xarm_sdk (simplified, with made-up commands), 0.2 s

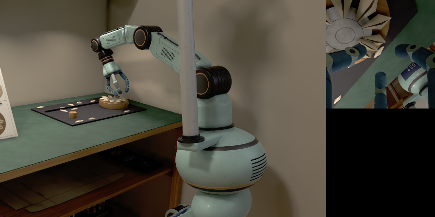R 524 -99 89, -52 -10 -85, -84 -15 53, 44, tips 0 -30 147, 26 15 147, -26 15 147. Base. Camera -804 1252 518, 60 -76 -25, -77 -63 9
arm.set_servo_cartesian([523.7, -99.4, 88.9, 148.3, -0.1, -79.7])
arm.set_gripper_position(265)
arm.move_thumb(0.0, -30.2, 146.7)
arm.move_index(26.1, 15.2, 146.7)
arm.move_middle(-26.1, 15.2, 146.8)
base.move(0.0, 0.0, 0.0)

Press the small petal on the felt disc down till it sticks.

arm.set_servo_cartesian([521.0, -99.1, 90.7, 149.9, 0.0, -79.7])
arm.set_gripper_position(226)
arm.move_thumb(0.0, -25.2, 146.7)
arm.move_index(22.1, 12.2, 146.7)
arm.move_middle(-21.1, 12.2, 146.8)
base.move(-0.2, 0.0, 0.0)
